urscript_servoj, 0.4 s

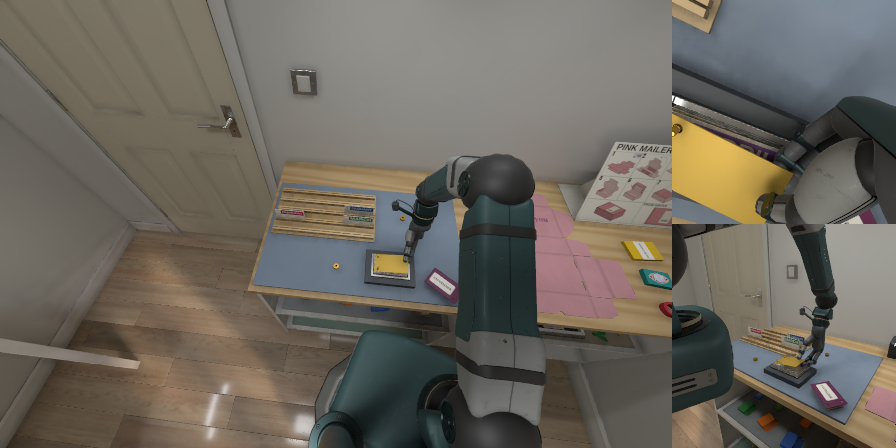R joints -19 59 89 55 20, 443 162 76, -85 -9 -51, 52 -10 -85, 13, tips 15 33 124, 21 60 125, 5 61 125. Torso joints 756. Base. Head 26 57. Camera 2 204 875, 48 24 -84, 44 -90 0
servoj([-0.3382, 1.0321, 1.5459, 0.9667, 0.3416])
rq_move(221)
set_thumb([0.015, 0.033, 0.124])
set_index([0.021, 0.060, 0.125])
set_middle([0.005, 0.061, 0.125])
set_torso([0.756])
set_base([0.000, 0.000, 0.0000])
set_head([0.4562, 1.0006])

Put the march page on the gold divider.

servoj([-0.2737, 0.9594, 1.6415, 0.8415, 0.3426])
rq_move(220)
set_index([0.021, 0.061, 0.125])
set_middle([0.004, 0.061, 0.125])
set_base([0.000, 0.000, -0.0003])
set_head([0.4542, 1.0004])
